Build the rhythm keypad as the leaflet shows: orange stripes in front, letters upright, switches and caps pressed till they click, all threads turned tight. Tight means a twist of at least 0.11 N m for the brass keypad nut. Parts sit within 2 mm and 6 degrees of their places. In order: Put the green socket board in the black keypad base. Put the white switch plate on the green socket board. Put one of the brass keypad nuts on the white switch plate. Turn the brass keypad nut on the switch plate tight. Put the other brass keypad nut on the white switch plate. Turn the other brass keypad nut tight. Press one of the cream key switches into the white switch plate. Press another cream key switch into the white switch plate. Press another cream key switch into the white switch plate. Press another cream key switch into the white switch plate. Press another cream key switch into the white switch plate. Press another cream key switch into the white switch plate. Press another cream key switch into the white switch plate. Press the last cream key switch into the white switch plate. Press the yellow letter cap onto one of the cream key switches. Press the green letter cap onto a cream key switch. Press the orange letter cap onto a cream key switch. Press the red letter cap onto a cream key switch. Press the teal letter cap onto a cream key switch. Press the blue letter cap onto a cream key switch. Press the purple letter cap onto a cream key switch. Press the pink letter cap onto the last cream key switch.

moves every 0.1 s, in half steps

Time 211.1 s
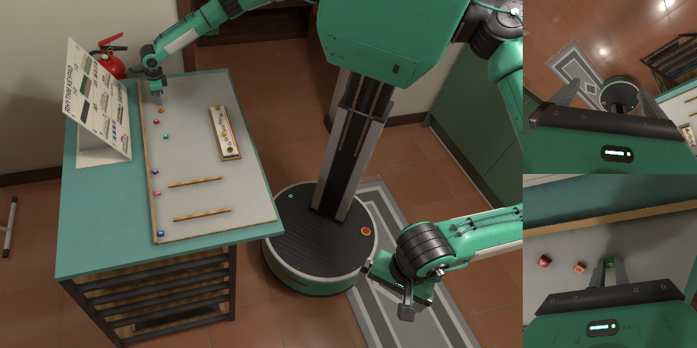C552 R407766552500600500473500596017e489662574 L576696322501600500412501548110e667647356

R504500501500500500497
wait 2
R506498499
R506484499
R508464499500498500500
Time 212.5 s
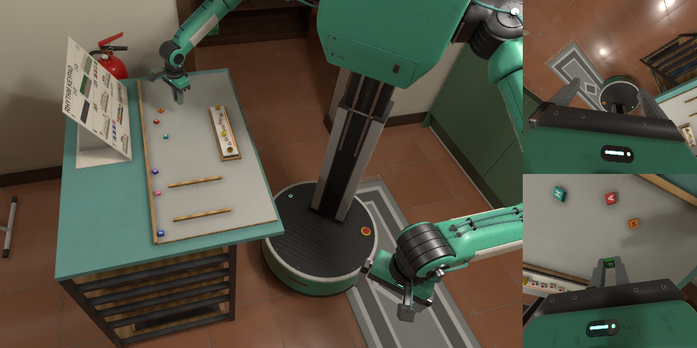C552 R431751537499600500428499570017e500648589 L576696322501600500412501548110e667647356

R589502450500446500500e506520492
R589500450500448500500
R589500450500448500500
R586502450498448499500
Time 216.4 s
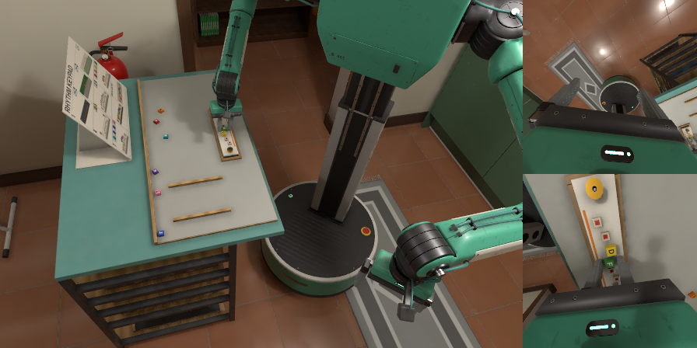C552 R477759509493600499403493475028e502653587 L576695322501600500412501548110e667647356

R504500501
R500486503502498501500
R492470507502494501497
R463468519501486498500e441460495
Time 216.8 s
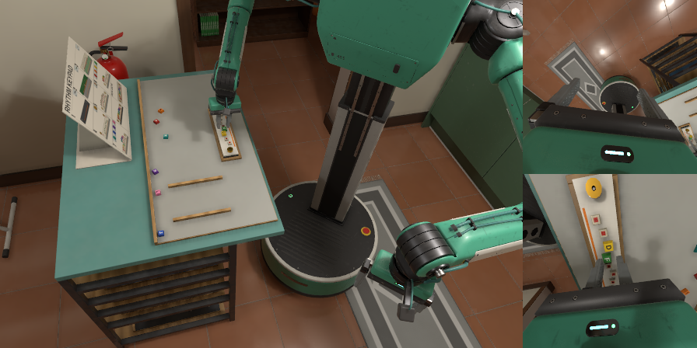C552 R475754510493600499404493471025e500650588 L576696322501600500412501548110e667647356

R432474533501478498500
R410486542501472498500
R402496546502470497500e422454473
R398500545502470497500e466494482
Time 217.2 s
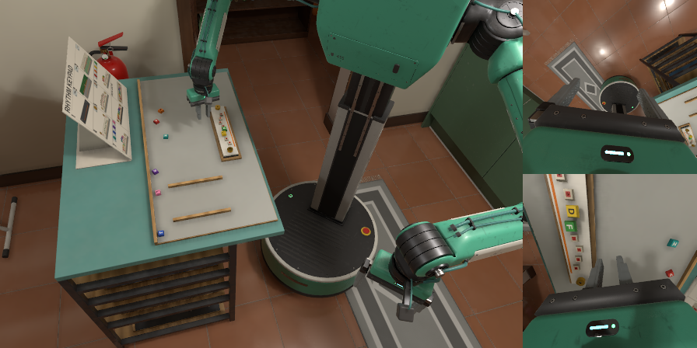C552 R453751519495600500413496451025e486636587 L576696322501600500412501548110e667647356

R400500545501468498500e497528488
R403500544501468498500e508552483
R405502546501468498500e491550473
R405502546501468498500e455522463
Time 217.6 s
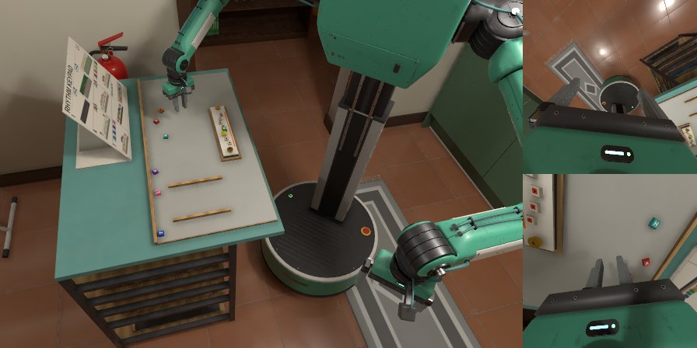C552 R431751529498600499427498432025e489642587 L577695322501600500412501548110e667647356

R402504546503468500500e436508456
R408514541503472500500
R426526534501476498500
R457530523500484500500
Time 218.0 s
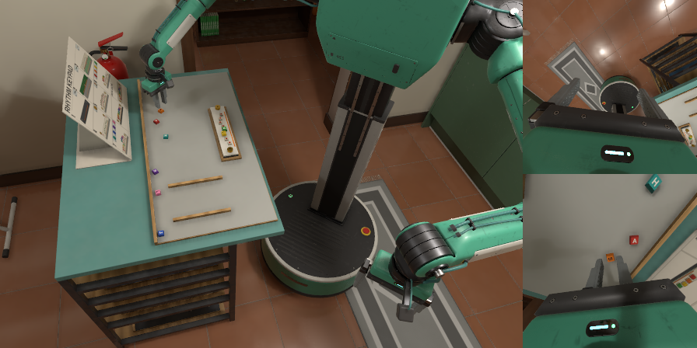C552 R412756537499600500442500419025e479642580 L576696322501600500412501548110e667647356

R486530512
R504520505
hold
hold
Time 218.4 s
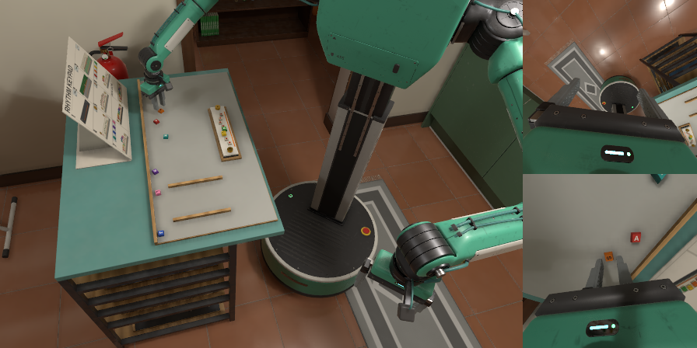C552 R411759538499600500443499418025e478645578 L576696322501600500412501548110e667647356

hold
hold
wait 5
R506514502500498500500
R508526503
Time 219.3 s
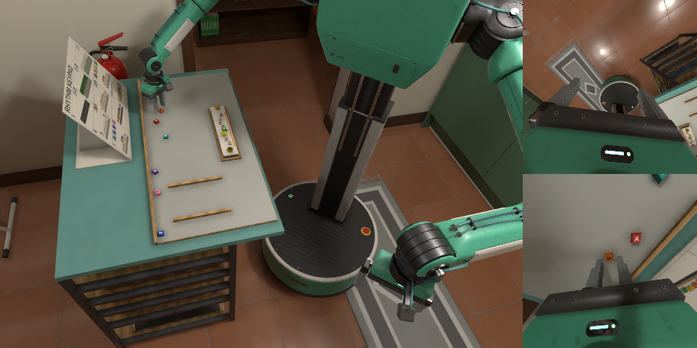C552 R411759538499600500443499418025e478646577 L576695322501600500412501548110e667647356

R508528503
R506522502502500501497
R505512504
R504502501500500500497
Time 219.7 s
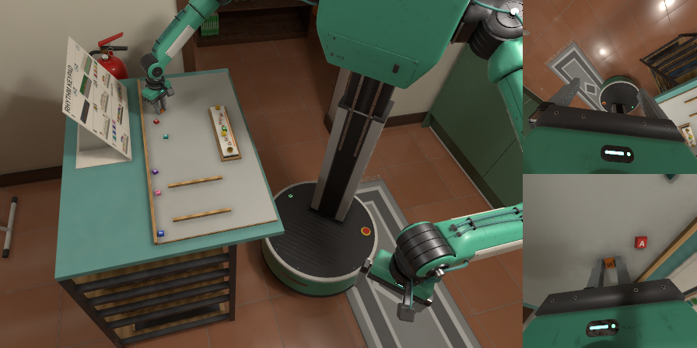C552 R411765538499600501444500417022e478650575 L576696322501600500412501548110e667647356

hold
R505500504500500500497
R505500504
R506500502500500500497
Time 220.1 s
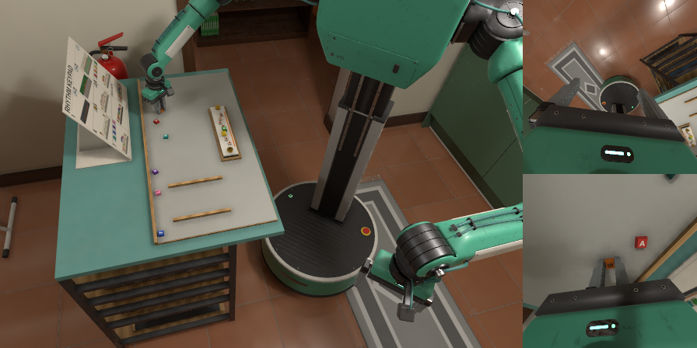C552 R411765538500600500444500417017e478650575 L576696322501600500412501548110e667647356

hold
R506496502
R506482502
R507464500500502503500
R522442494500506500500
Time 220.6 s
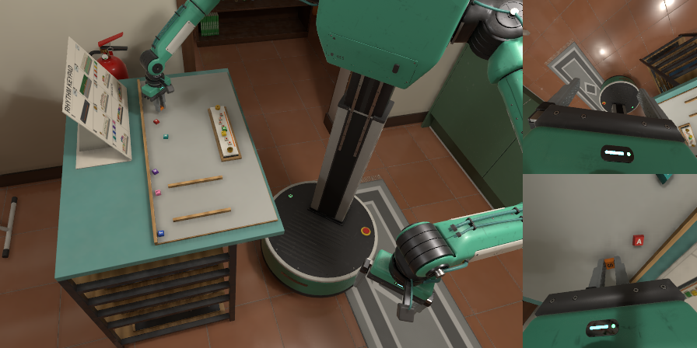C552 R412760538499600500443500418017e478647577 L576696322501600500412501548110e667647356

R542428482500510500500
R569450465500518500500
R592480452498526499500
R601496444498528499500
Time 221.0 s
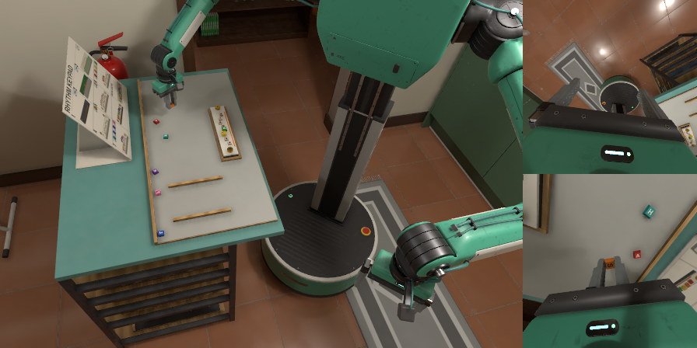C552 R427750529499600500431499428017e483639584 L576696322501600500412501548110e667647356

R601500444501528498500
R601502444501528498500
R602502445498528499500
R602500445498528499500
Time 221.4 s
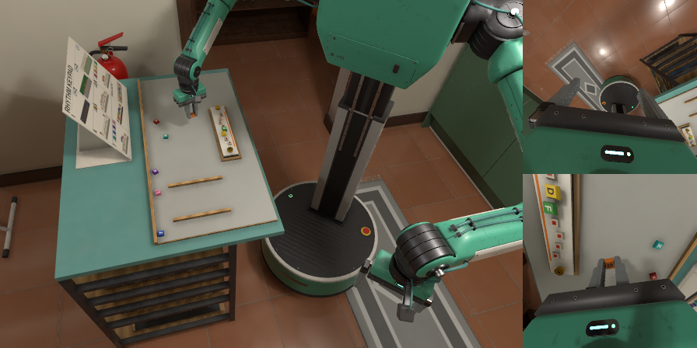C552 R448751516499600501417500445017e491645586 L576696322501600500412501548110e667647356

R600500445498528499500e531562483
R598500444500528500500
R598502444500528500500
R593504448500528500500
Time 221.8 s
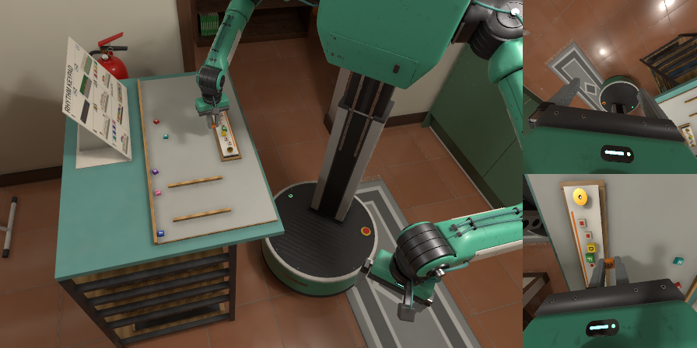C552 R467751505499600501408500461017e502657585 L576695322501600500412501548110e667647356

R584510453498524499500
R559518469498516499500
R533524487500508500500
R514518495
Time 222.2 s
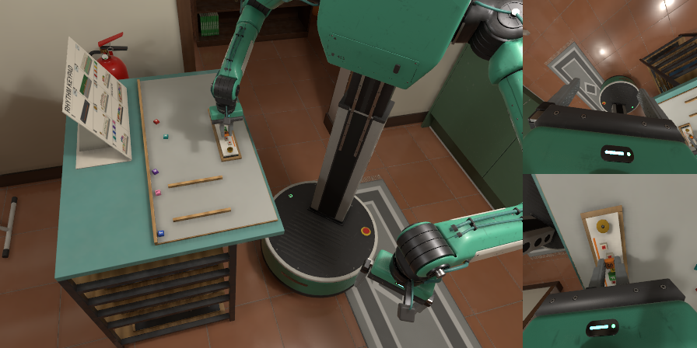C552 R480755497499600501403500474017e510666581 L576696322501600500412501548110e667647356

hold
hold
hold
hold
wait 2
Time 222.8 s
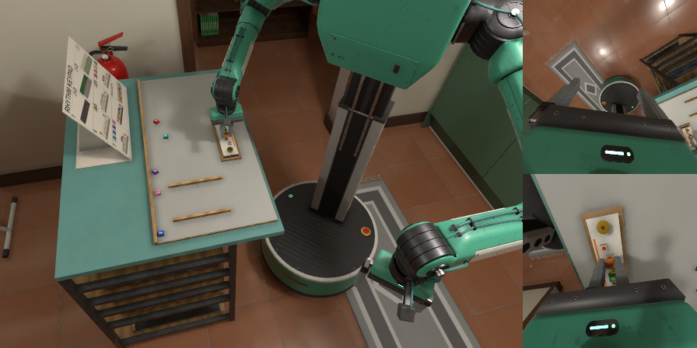C552 R480755497499600501403500474017e510666581 L576696322501600500412501548110e667647356

R504508501499500504490
R504512501498502509500
R504512501
R504512501e492518481
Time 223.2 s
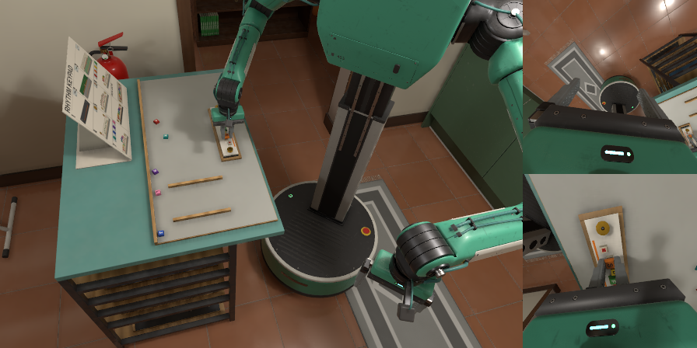C552 R480757497496600500403496475017e513667581 L576695322501600500412501548110e667647356

R503510500e489518482
R503508500
R502508501
R503510502
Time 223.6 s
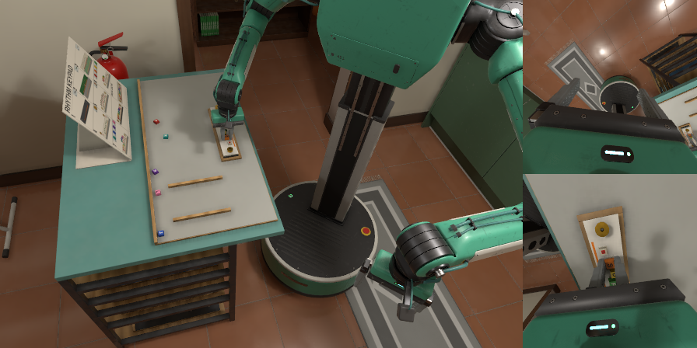C552 R480759497496600500403496475017e514669580 L576696322501600500412501548110e667647356

R503512502
R503514502
R504514501
hold
R504510501
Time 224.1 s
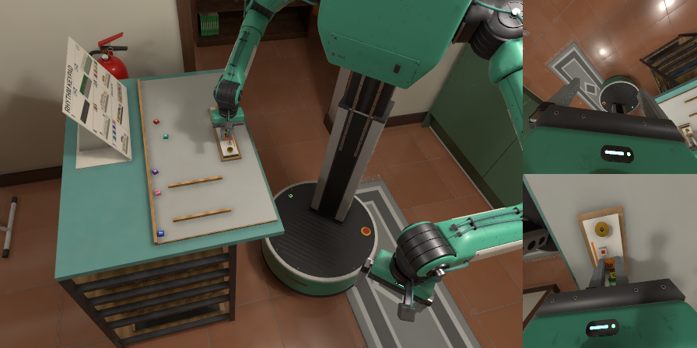C552 R480759497495600500403496475017e513669580 L576696322501600500412501548110e667647356

R504504501
R504500501
R504498501
hold
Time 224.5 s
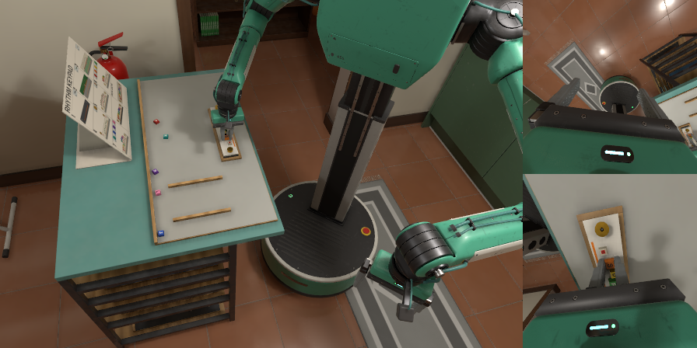C552 R480759497496600500403496475017e513669580 L576696322501600500412501548110e667647356

hold
hold
hold
R504500501500498500510
R504500501500498500508
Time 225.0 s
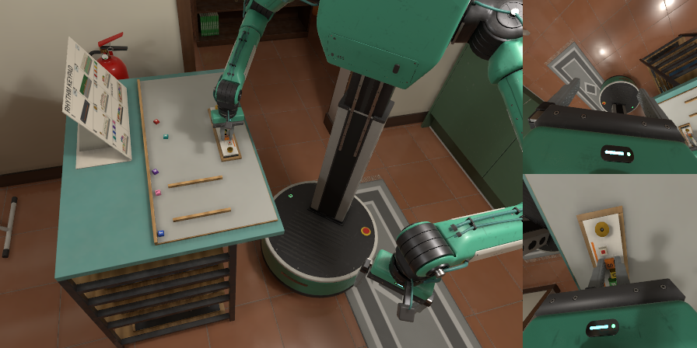C552 R480759497496600500403496474027e513669580 L576695322501600500412501548110e667647356

hold
R503500502
R500488503500502500500
R494474505500506500500
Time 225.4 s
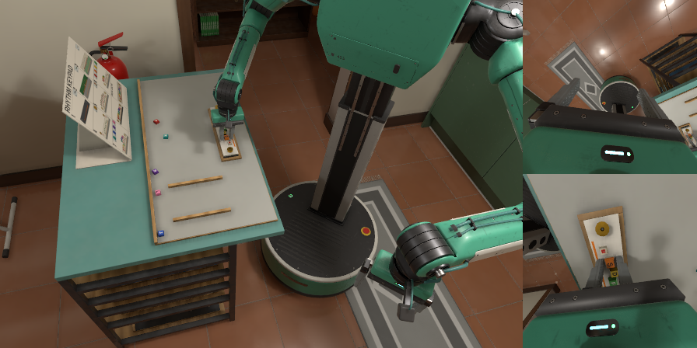C552 R480757497496600500403496475025e513668581 L576696322501600500412501548110e667647356

R466470515500514500500
R439472524498526499500
R421484531498534499500e475506486
R411496535498536499500e474516478
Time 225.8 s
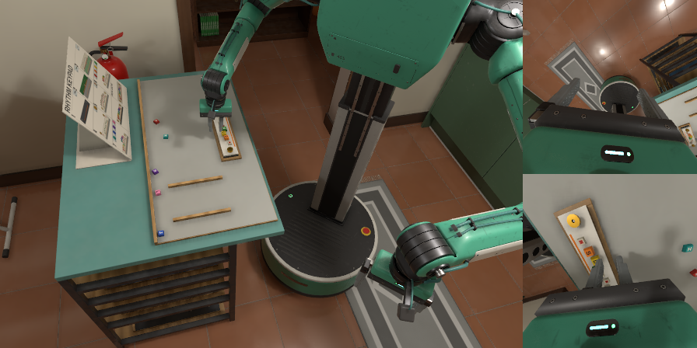C552 R467751502497600500400497493025e511665582 L576695322501600500412501548110e667647356

R409500534498538499500
R408502535500538500500
R408502535501538498500
R408500535501538498500
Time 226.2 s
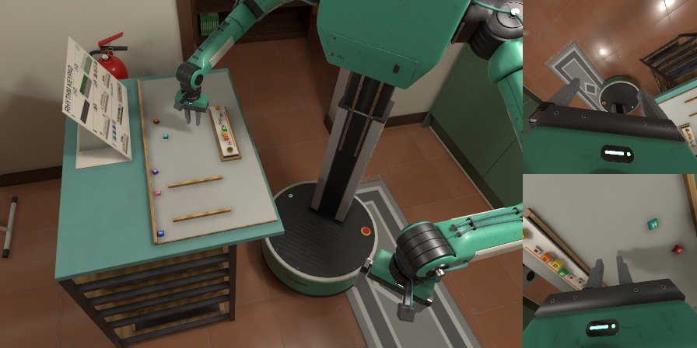C552 R446751510499600500403499522025e507667579 L576696322501600500412501548110e667647356

R407500532500538500500
R408500535500538500500
R408500535500538500500
R412502533500538500500
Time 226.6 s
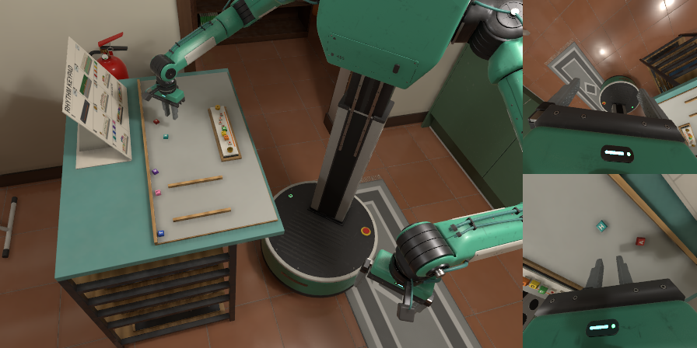C552 R425751517500600500413500550025e500670573 L576695322501600500412501548110e667647356

R421516531500532500500
R438530525500526500500
R465536516502516501500
R489532504502506501500
